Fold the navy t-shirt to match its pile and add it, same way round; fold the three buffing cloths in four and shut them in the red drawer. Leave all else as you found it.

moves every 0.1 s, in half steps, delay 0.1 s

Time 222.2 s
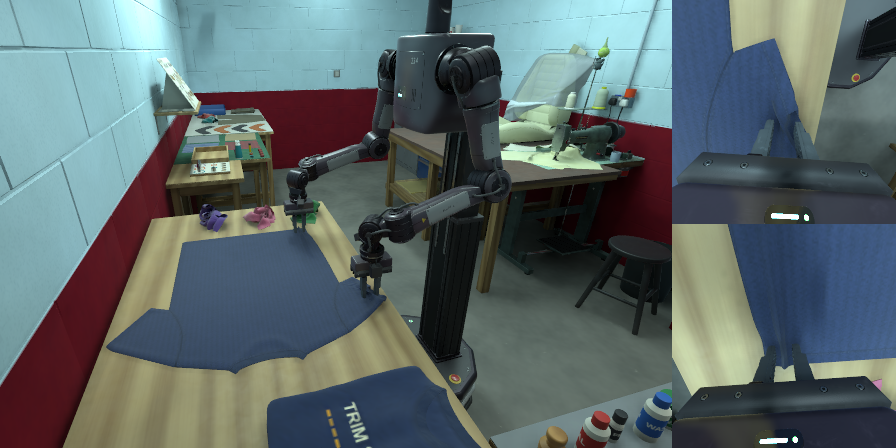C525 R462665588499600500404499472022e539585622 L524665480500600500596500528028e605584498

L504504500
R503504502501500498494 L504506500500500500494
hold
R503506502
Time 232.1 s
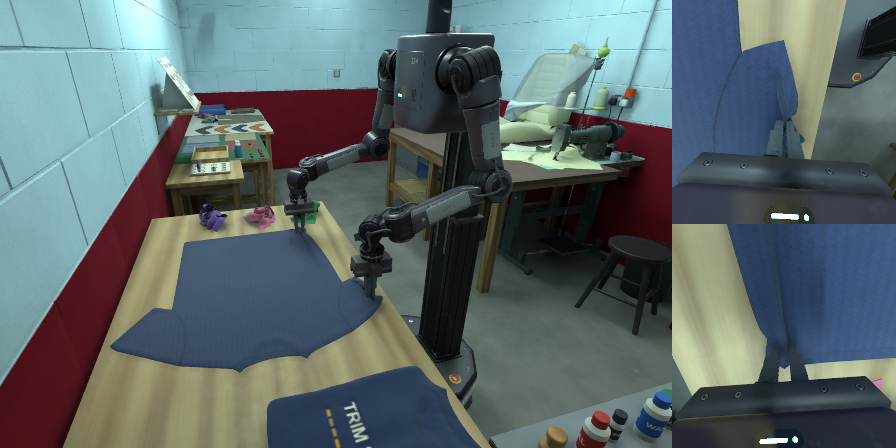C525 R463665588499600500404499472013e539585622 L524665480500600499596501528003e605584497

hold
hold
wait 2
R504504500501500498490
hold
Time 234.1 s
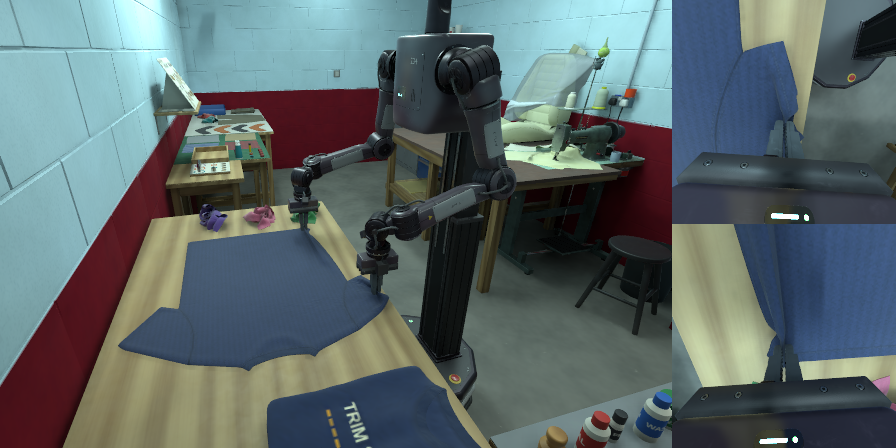C525 R468664590500600500404500472004e545586623 L529663482500600500596500528003e610583500

R532498509 L533498508
R532498509 L533498510
R533498510 L533498510
R535500511 L535500511
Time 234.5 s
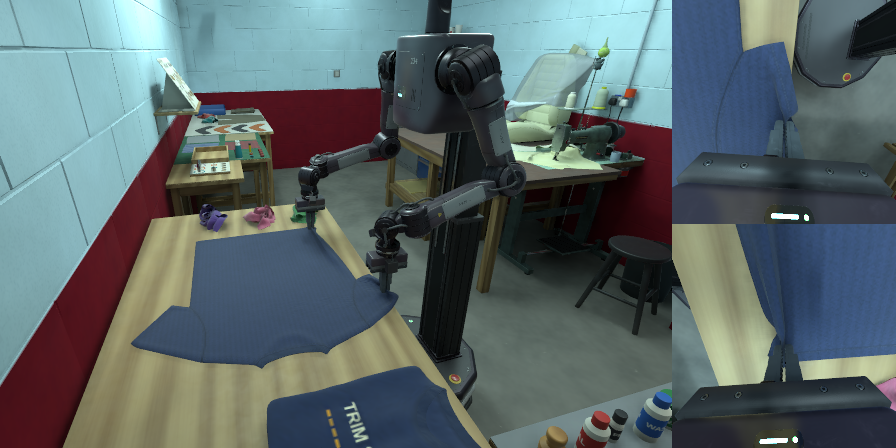C525 R474663592500600500404500472004e551586625 L536663483500600500596500528003e617581500

R535500511 L536500510
R535498511 L536498510
R535498511 L535498511
R536500510 L535500511
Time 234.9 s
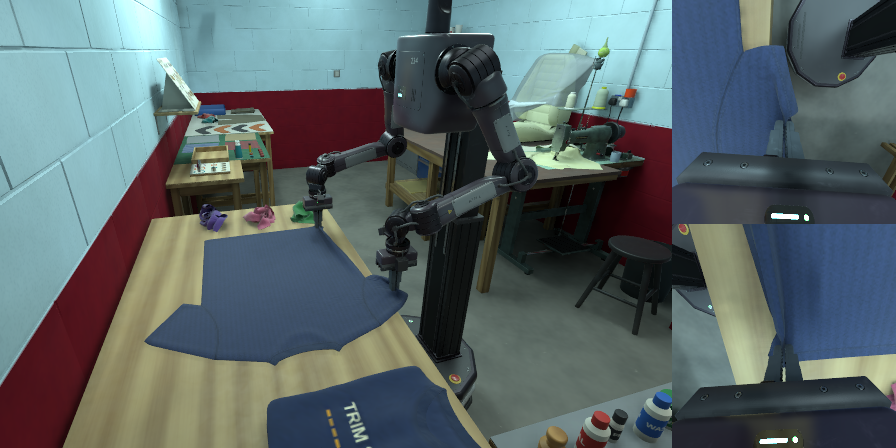C525 R482663594500600500404500472004e558585628 L543663485500600500596500528003e624577500

R538500511 L538500511
R537500512 L538498511
R540500512 L540498512
R540498512 L540500512e531476499
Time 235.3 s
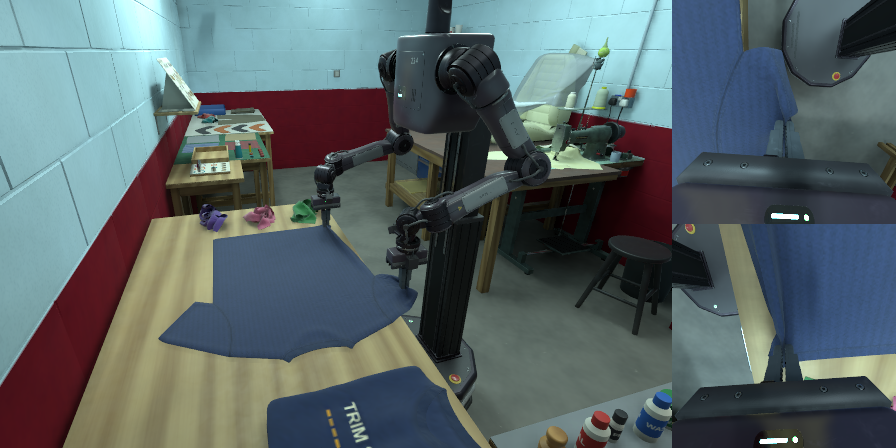C525 R490663596500600500404500472004e565584632 L551663488500600500596500528003e631573498

R540498512 L540500512
R541500513 L540500512
R542500511 L541500513
R541500510 L540500512
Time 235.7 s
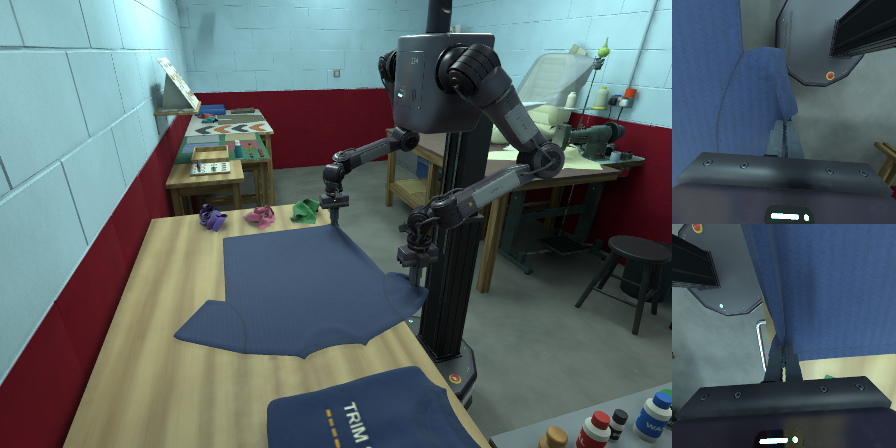C525 R498663599500600500404500472004e571581636 L560663490500600500596500528003e637567497

R535500511 L535498511
R530500508 L527498509
R520500505 L520500505
R511500504 L511500504
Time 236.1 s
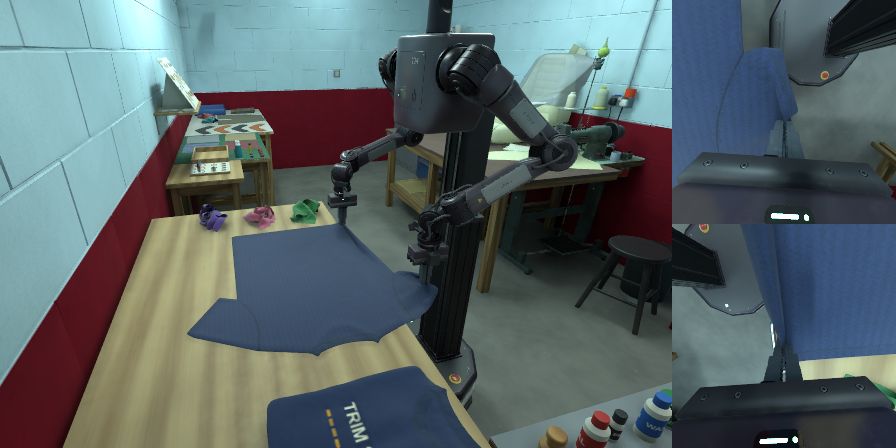C525 R506663601500600500404500472004e576577641 L567663493500600500596500528003e642561494

hold
L502500501
hold
hold
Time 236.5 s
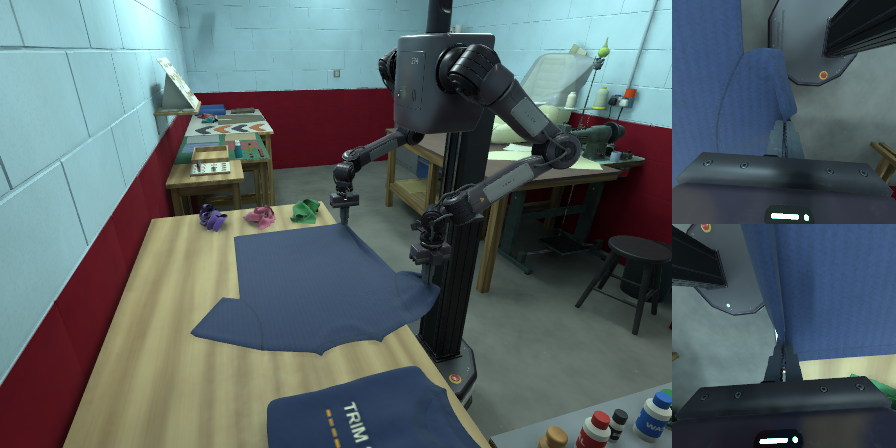C525 R507663601500600500404500472004e577577642 L568663493500600500596500528003e643560494

hold
hold
R499500502
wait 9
Le502504532
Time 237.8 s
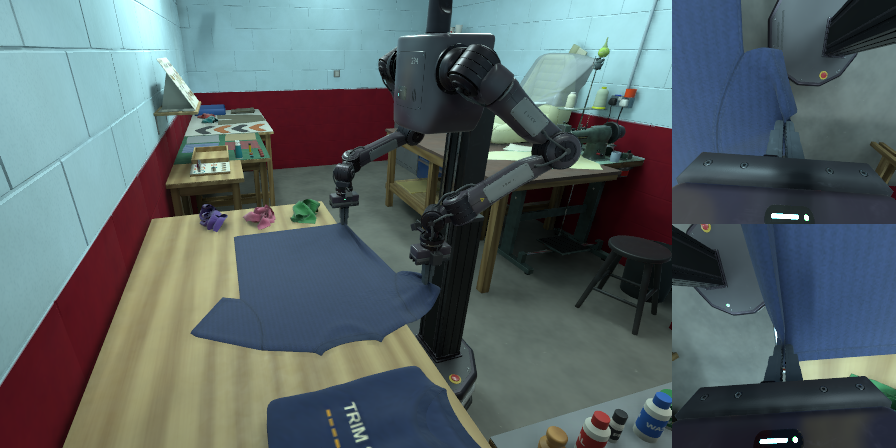C525 R507663601500600500404500472004e577577642 L568663493500600500596500528003e643560494

Le503508562
Le500508572
Le495506571
Le492504569
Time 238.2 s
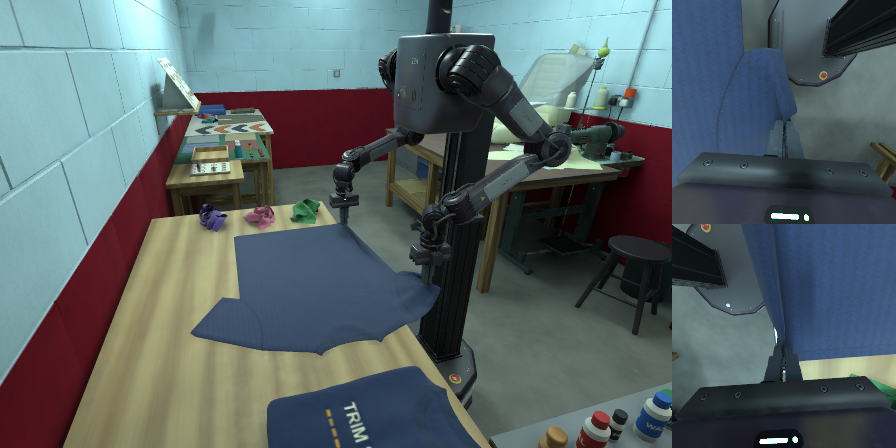C525 R507663601500600500404500472004e577577642 L568663493500600501596500528003e644561505

L501500498e488504565
Le484502563
Re506500494 Le481502561
Le482502550
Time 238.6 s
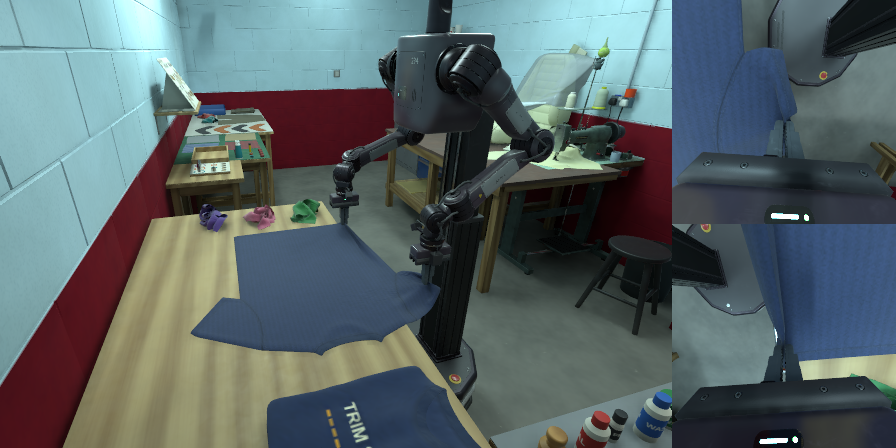C525 R507663601500600500404500472004e577577642 L568663493500600501596500528003e641562520

Re518502481
Re528500468
Re529500466
R501498498499500502500e524500470
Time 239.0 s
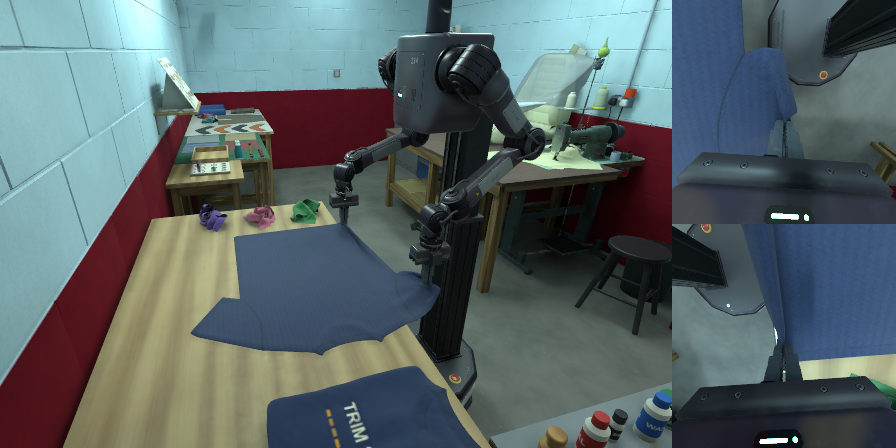C525 R507663602500600500404500472004e581577637 L568663493500600500596500528003e639562526

Re521500473 L500498500
R499496502 L500492500
R500494500 L499486502
R500492500 L496476500
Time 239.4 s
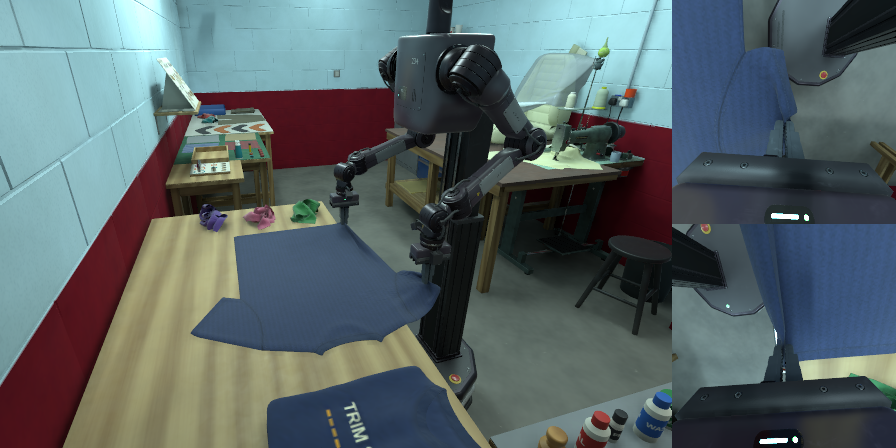C525 R507662601500600499404500472004e585577632 L568662493500600500596500528003e639562526

R498488499 L492466498
R496482500 L489456496
R494478499 L482448494
R494478499 L478446494
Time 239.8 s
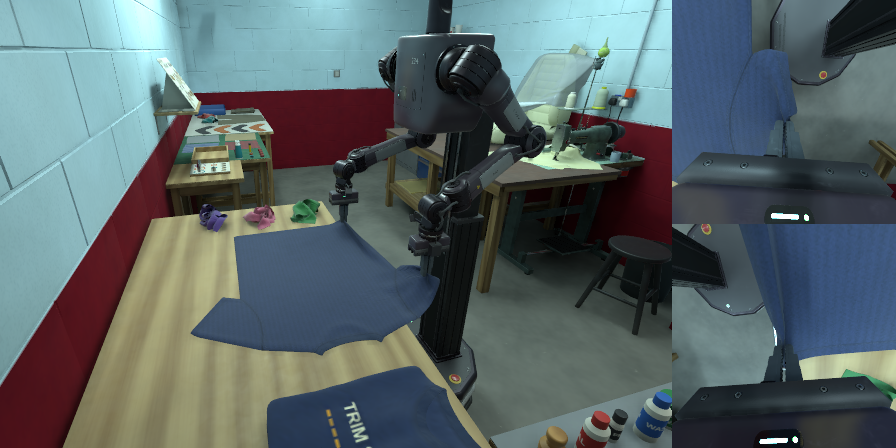C525 R506659601500600499404500472004e586577631 L566654492500600500596500528003e639561528

R492480498 L475448492
R490480497 L471448490
R489480496 L467450490
R488482497 L464454490
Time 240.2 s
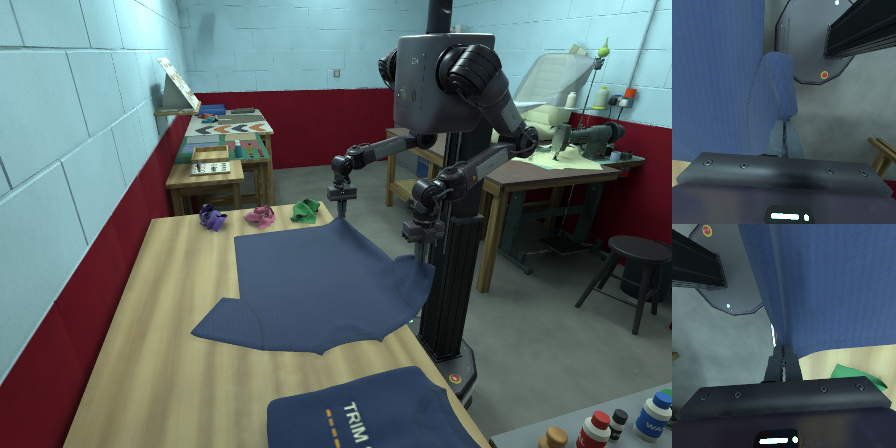C525 R505655601500600499404500472004e586578628 L560642491500600500596500528003e636562532

R486482496 L464456490
R489482496 L463458488e478524487
R489484496 L461460487e478528478
R486486496502500497500 L458460489499502497500e467534474
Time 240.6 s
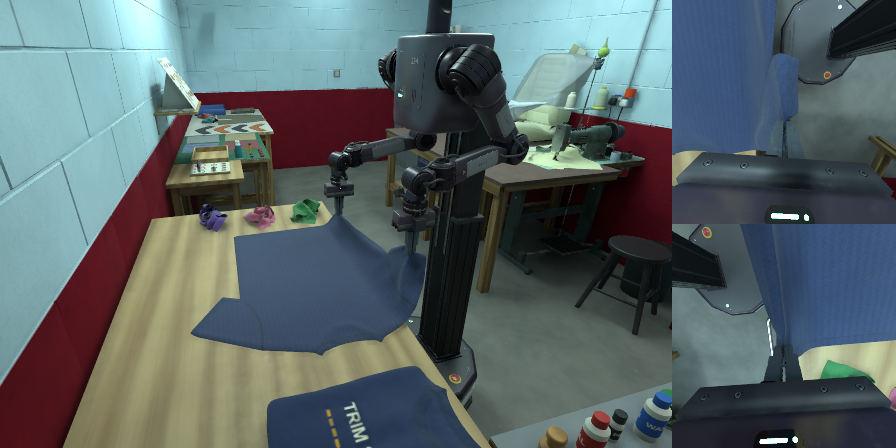C525 R502651600500600499404500472004e585579624 L552632488500600501596500528003e630567532

R484484495502500492500 L457462486500502496500e456540472
R484486495503500490500 L454466484503500495500
R484488495503502490500 L450470487503500495500
R482488494503500490500 L448470486501500494500
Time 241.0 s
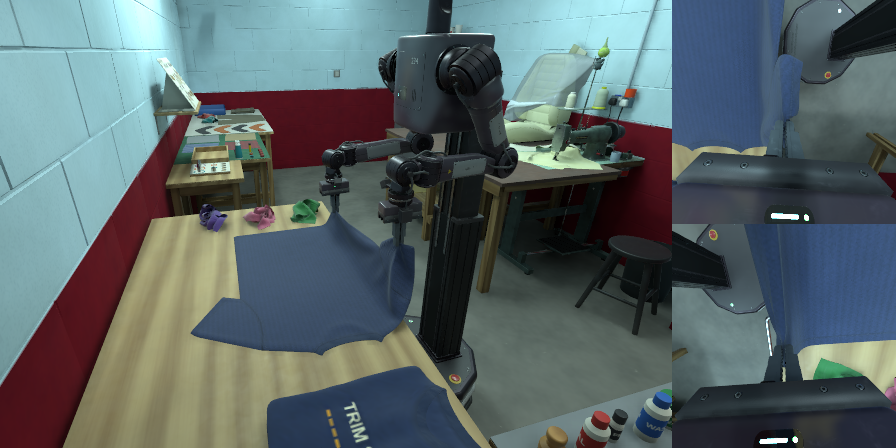C525 R498648599505600501404506472004e581581618 L541624485503600502596496528003e621575527

R482488494503500490500 L448472486501500494500
R484490495503500490500 L446480485501500494500
R482494494503500490500 L445486484500500496500
R481498496504500489500 L445496484502500497500
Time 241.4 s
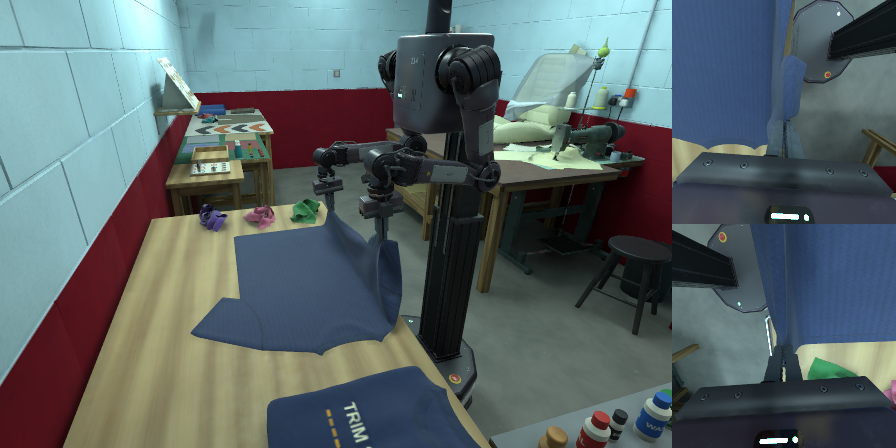C525 R494646597513599504405513472004e574584613 L529619482508600502596491527003e606583519

R481500496503500490500 L445506484503500495500
R482504494503500490500 L445516484501500494500
R482506494503500490500 L446520485500500496500
R484508495503500490500 L448524486500500496500
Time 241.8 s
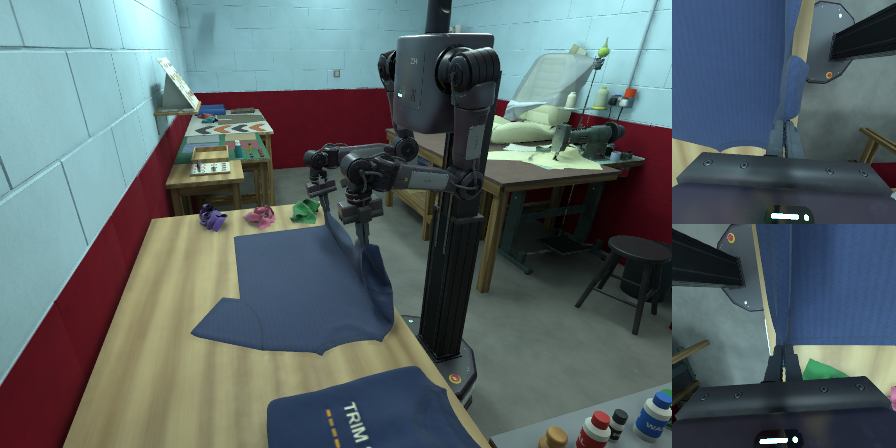C525 R489647596521598506406522473004e566586610 L516622478513599504595487527003e592587512

R486510496503500490500 L453528486502500497500
R486512496503500490500 L455532485503500495500
R486512496502500489500 L457532486501500494500
R486512496502500489500 L458534489500500496500
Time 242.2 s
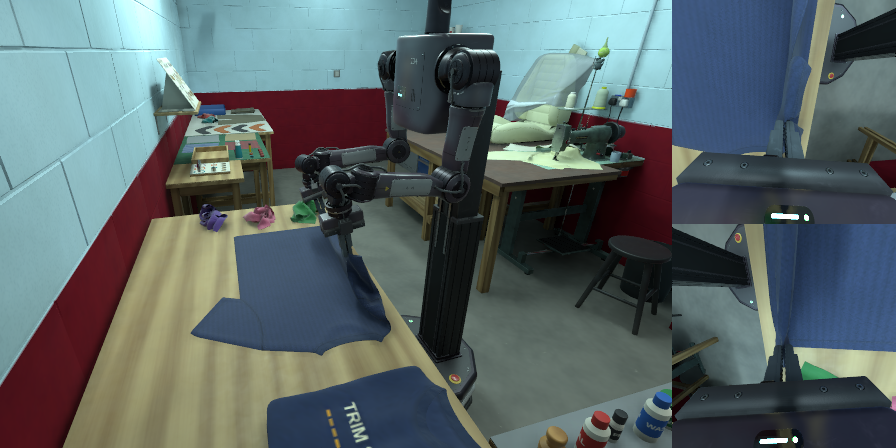C525 R486649595528596509408530473004e558587609 L505628474517598506595482527003e581587506

R486512496503500490500 L461538491500500496500
R488512497503500490500 L464538490502500497500
R489514498503500490500 L467540490503500495500
R490516497503500490500 L467542490501500494500
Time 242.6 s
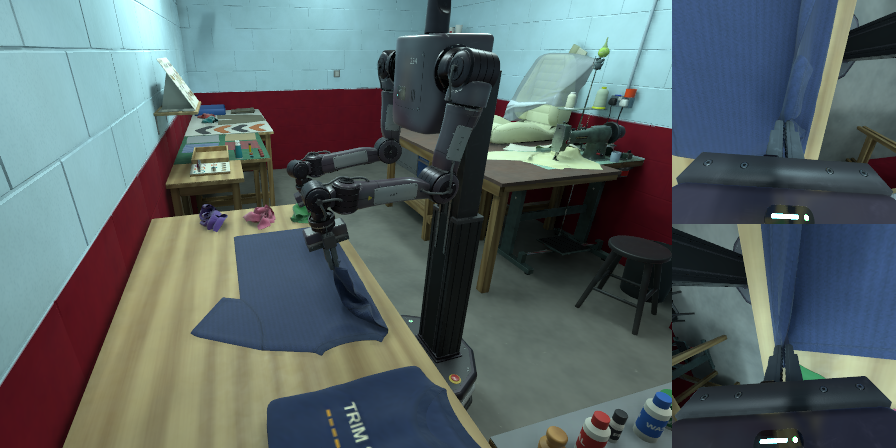C525 R482653594536593511411537474004e550587608 L496637472521598507594478527003e571585501

R490516497503500490500 L468546491500500496500
R492516498503500490500 L472548493502500497500
R494518499503500490500 L476548493502500497500
R494518499503500490500 L478550494500502496500
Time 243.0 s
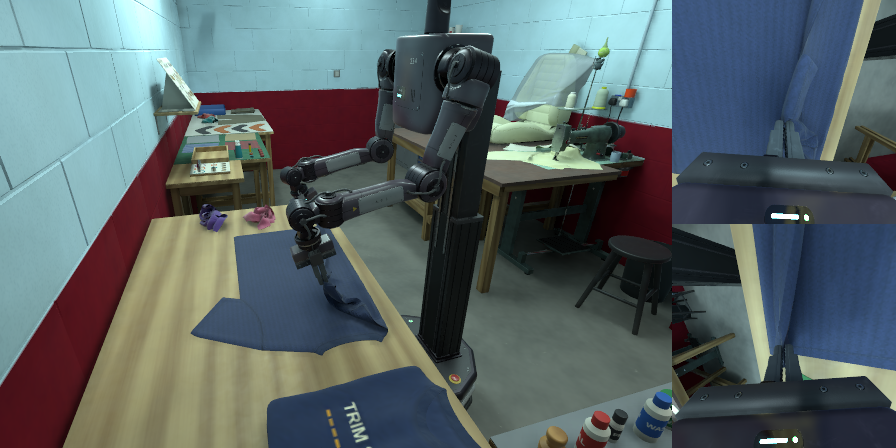C525 R480657593543589513414545475004e542586607 L489648470525596509593473527003e561582497

R494518499503500490500 L482550494500502496500
R497516498502500492500 L489544496500500496500
R500512500501500494500 L492536498502498497500
R502508501502500497500 L496524500501500498500
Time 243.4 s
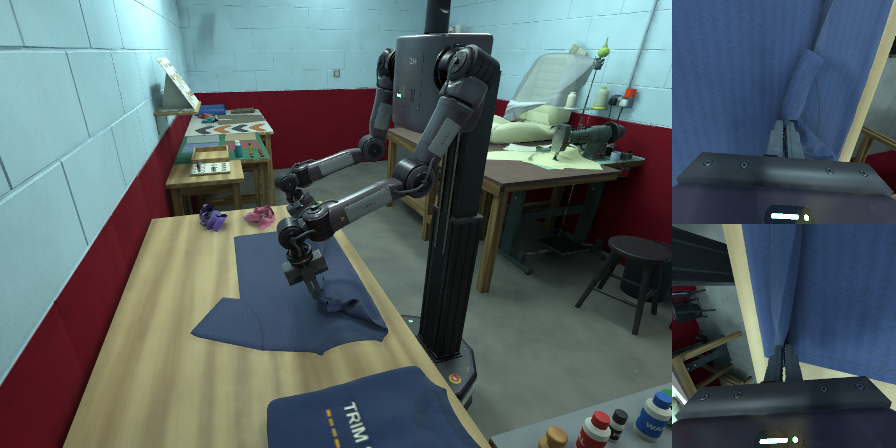C525 R478661593549586515417551476004e535585607 L485659469529595509592470526003e552577492

R502504501 L500512500
L502504501
hold
L503498502
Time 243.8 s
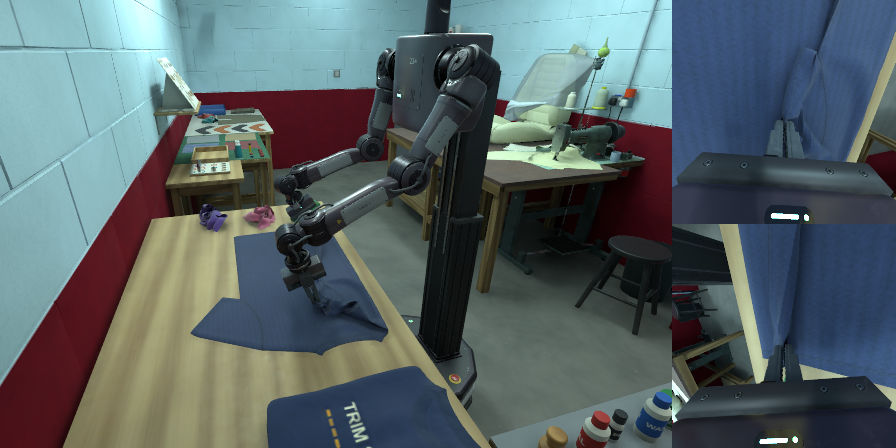C525 R478662593550585516418552477004e533584607 L484662469529595509592469526003e548575491

hold
hold
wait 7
R502500501498500503533 L502498501499500502533
R502500501498500508500 L502498501500500504500
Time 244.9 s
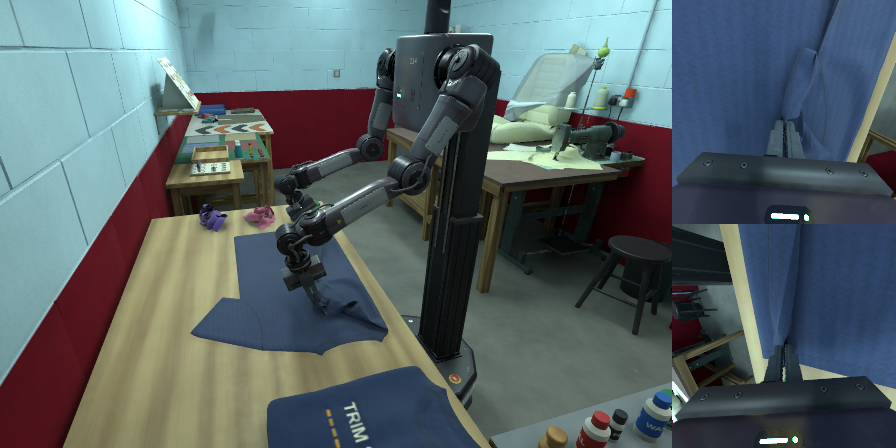C525 R478662593549586515418552477004e533584607 L485662469529595509592469526003e549575491

R502500501494500518500 L502498501497500510500
R500500500492500525500 L502498501496500514500
R500500500491500527500 L502498501495500516500
R500500500490500529500 L500496500494500518500
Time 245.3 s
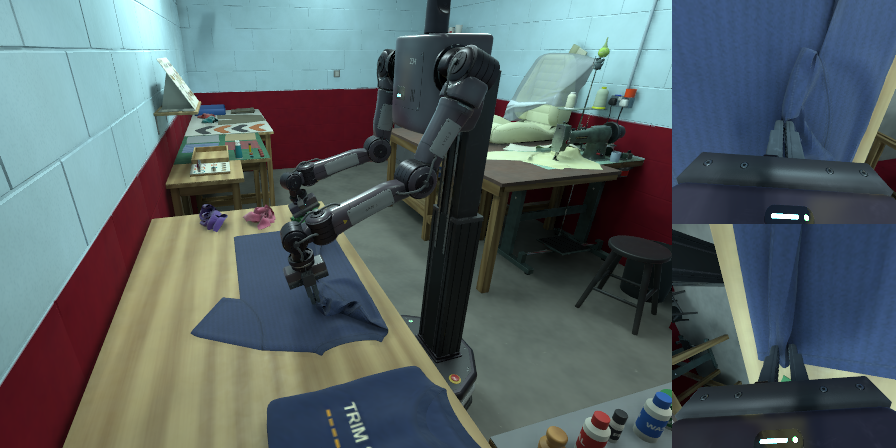C525 R478662593536593511411538474020e540586609 L484662469521597507594478527003e553578492

R498498499491500532500 L500498500494500518500
R498498499492500530500 L500498500494500518500
R498498499490500529500 L500498500494500518500
R499498502491500527500 L500498500495500516500
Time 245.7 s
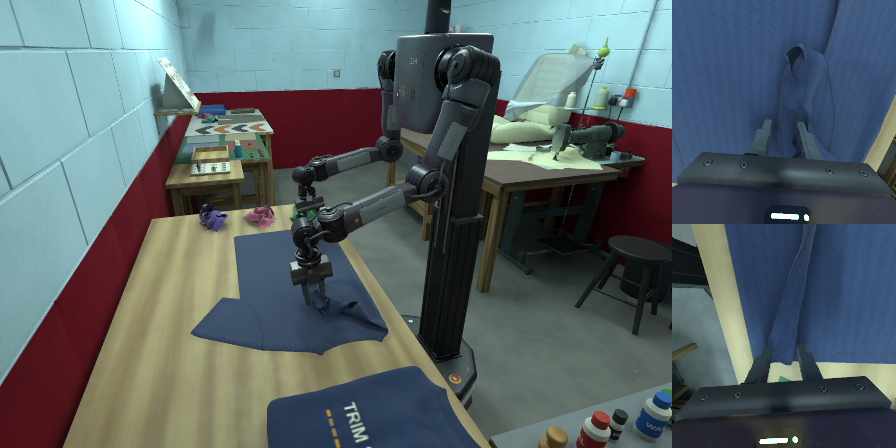C525 R477662592514599504405515472037e552587614 L484661468508600503596492527036e562582495

R499498502493500519500 L502496501497498510500
R501498498496500511500 L502496501499498506500
L499498502500500504500
R500498500499500502500
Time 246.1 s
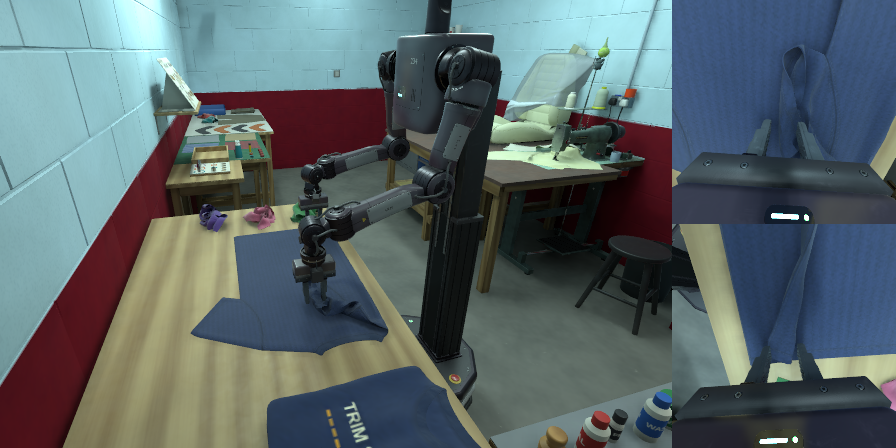C525 R477662592501600500404501472037e559587619 L484661469501600501596499528036e567584497

L502500501
hold
hold
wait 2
R503500502
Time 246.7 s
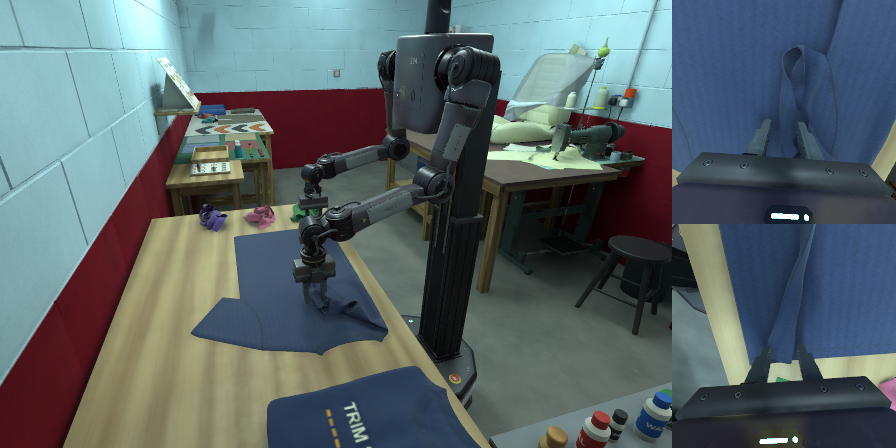C525 R477661592501600500404501472037e559587620 L484661469500600501596500528036e567584497

hold
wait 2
L503500499
R502502501 L501500498499500502500
R502504501501500503500 L501502498498500503500
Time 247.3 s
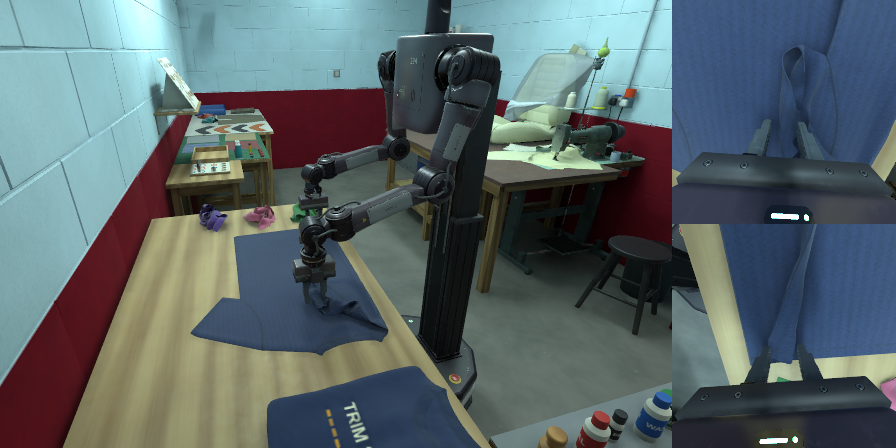C525 R477662592501600500404501472037e559587620 L484661469500600501596499528036e567584497

R500504500 L501504498497500505500
R500506500 L502504497498502508500
R497506501 L500504496497502510500
R494502499 L497502494497500510500
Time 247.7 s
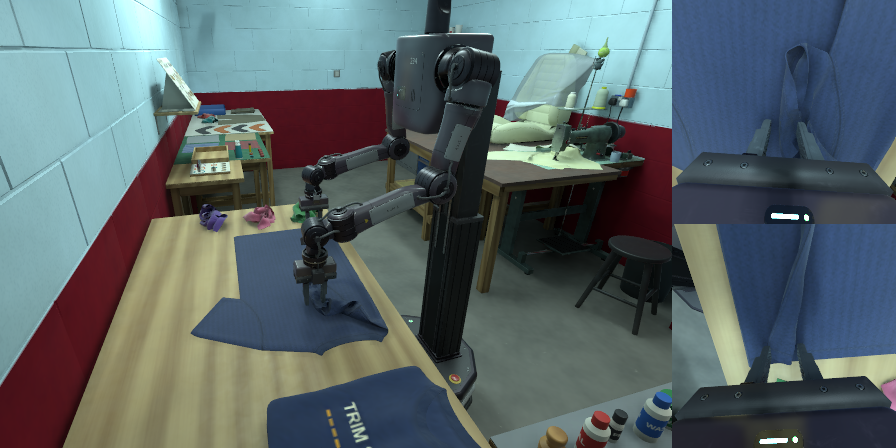C525 R477663593500600500404500472037e559587621 L483662468496600499596504528036e569585497

R489500498 L491500492497500510500
R483500497 L481498489498500508500
R478500494 L475498488496500507500e479494497
R475500492 L470498484498500508500
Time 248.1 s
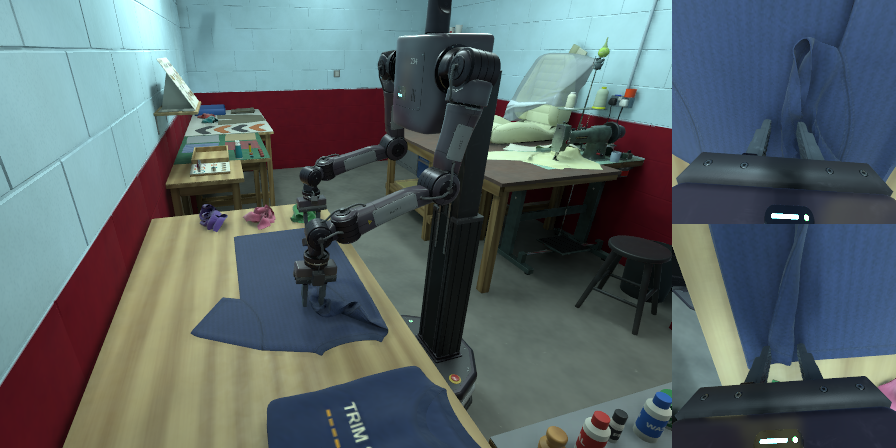C525 R474663592500600500404500472037e556587620 L481663466490599497596511527036e570585496

R472498493 L469498486498500508500
R474498494 L469496486498500508500
R476498493 L473498487499500506500
R478498494 L475498488498500503500
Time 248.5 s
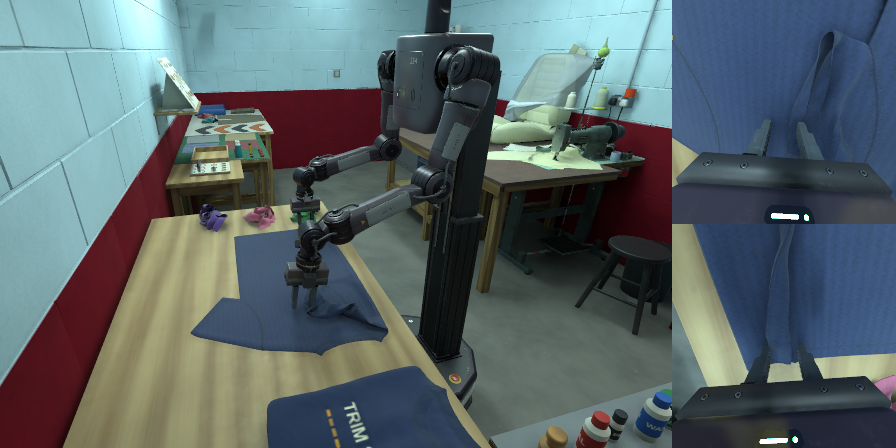C525 R468664590500600500404500472037e550587619 L474663463484599495595516527036e565583495

R478500494 L475498488498500503500
R478500494 L477498489498500503500
R478498494 L477496489500500504500
R478498494 L477496489500500504500
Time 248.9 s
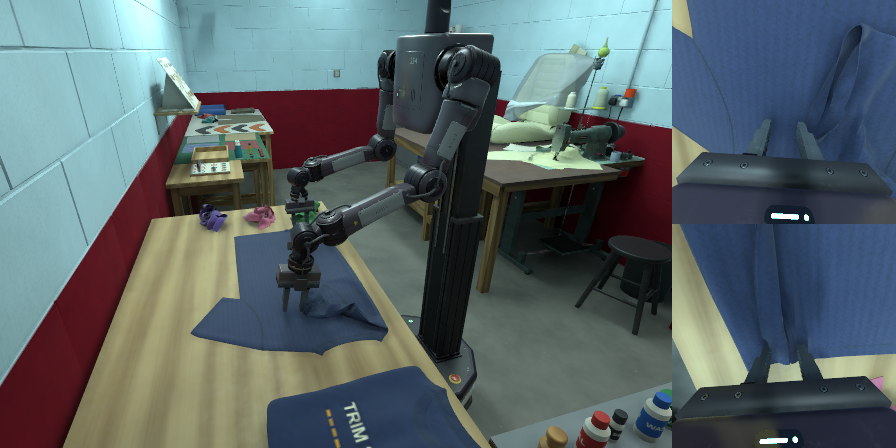C525 R463664589500600500404500472037e545587617 L468663460482598494594519527036e560581493

R478500494 L477496489498500503500
R480500495 L477496489498500503500
R480498495 L478498490
R481500493 L480498491500500504500
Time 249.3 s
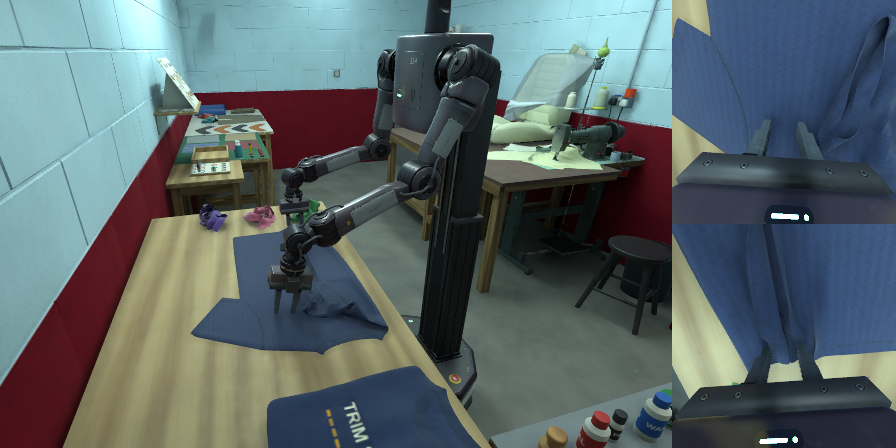C525 R458664587500600500404500472037e540586616 L462662457479598493594522527036e554578491

R482500494 L482496492
R482492494 L483492493499500502500
R484486495 L485484494
R486478496 L487476495
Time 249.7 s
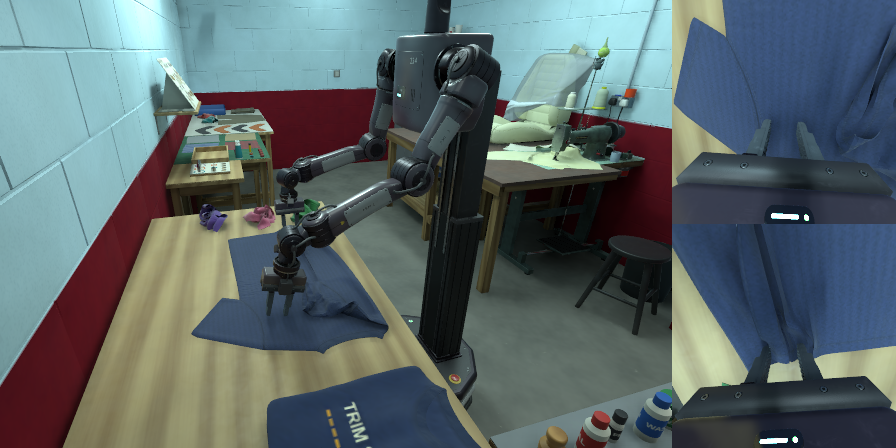C525 R453663586500600500404500472037e535585615 L458662455478597493593524527036e550575489

R488472497 L490472497
R490472497 L493470496
R492474498 L495474497
R496482500 L498480499
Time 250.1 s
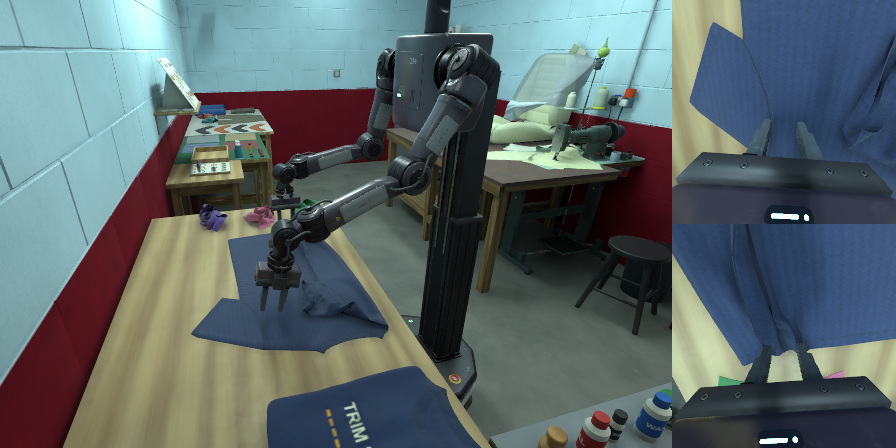C525 R450658585500600500404500472037e534585613 L455657454477597492593524526036e548574488

R498488499 L500488500
L502494501
hold
hold
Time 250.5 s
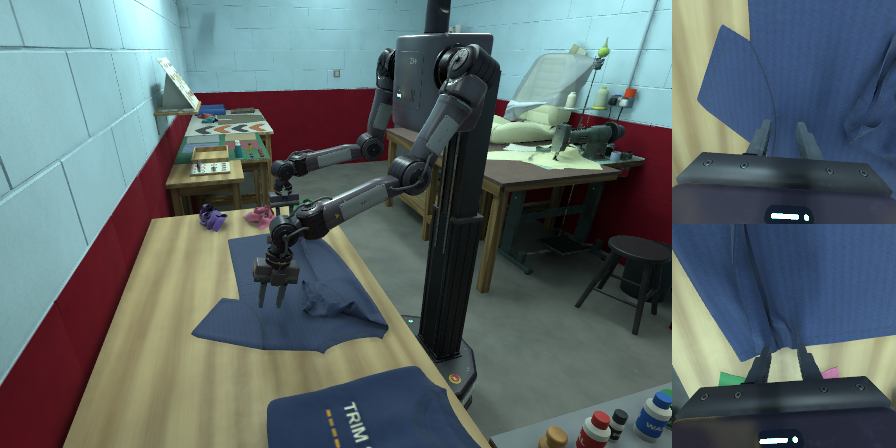C525 R449656585500600500404500472037e533585612 L454654453477597493593524526036e548574488

R502498501
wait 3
R501498498
hold
R502498501
hold
hold
R506498501501500503500
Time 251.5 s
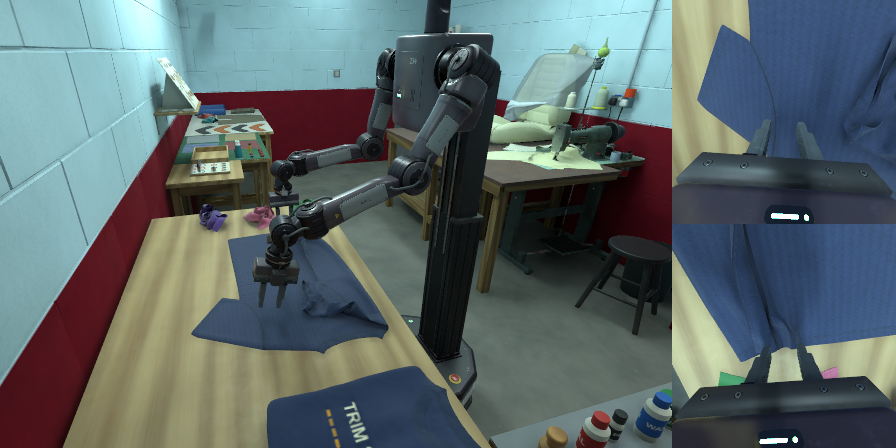C525 R449656585500600500404500472037e533585612 L454654454477597493593524526036e548574488

R510498503500500504500
R517500507498500508500
R521502508497502510500
R523504509497500510500e537508512
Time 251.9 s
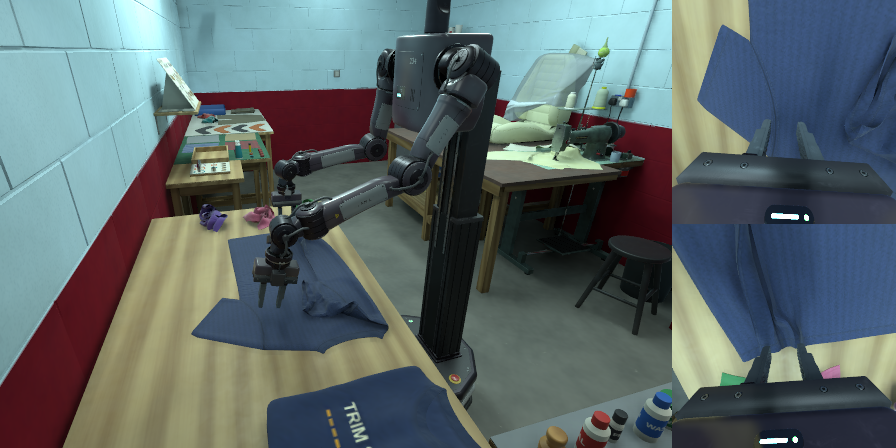C525 R451656586496600499404496472037e537585614 L454654453477597493593524526036e548574488

R523506509496500511500
R522508506496500511500
R518510506497500510500
R516516505498500508500
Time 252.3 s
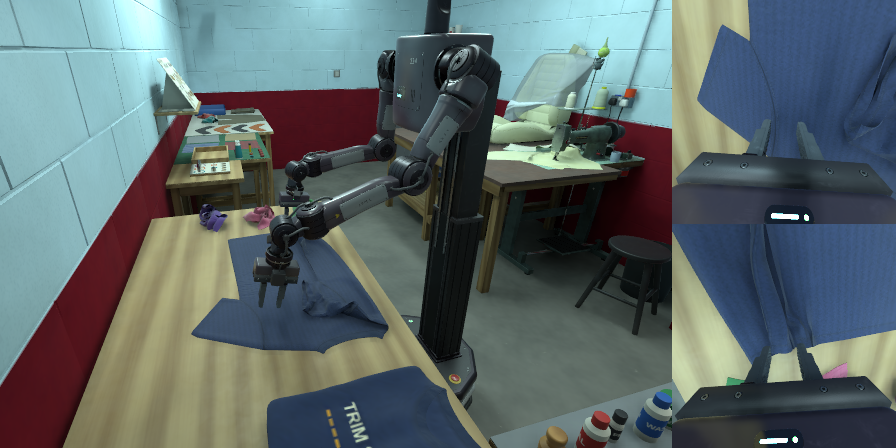C525 R456657587488599496405487473037e546587618 L454654454477597493593524527036e548574488

R516520505499500506500
R512518503499500506500
R508510502
R506504501
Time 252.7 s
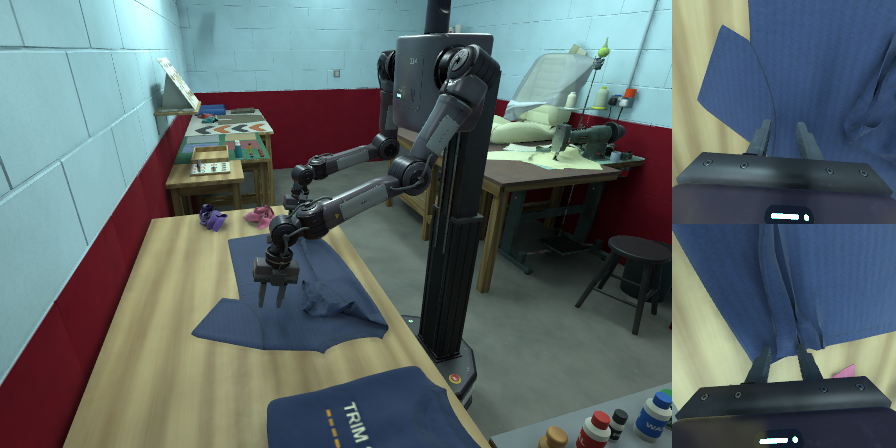C525 R458661588483598495405482473037e550587622 L454654454477597493593524526036e548574488

R502500501
hold
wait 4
R503500499
hold
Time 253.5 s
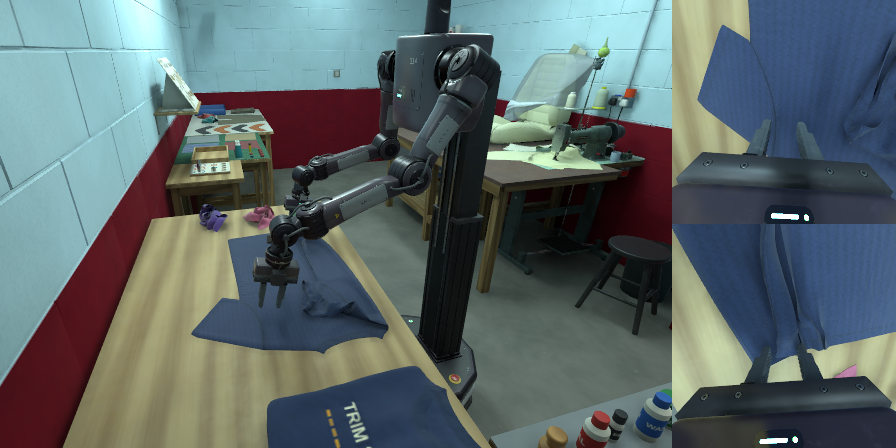C525 R459662588483598495405482473037e550587622 L454654454477597493593524526036e548574488

R502500501
hold
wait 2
R502500501
R504502500
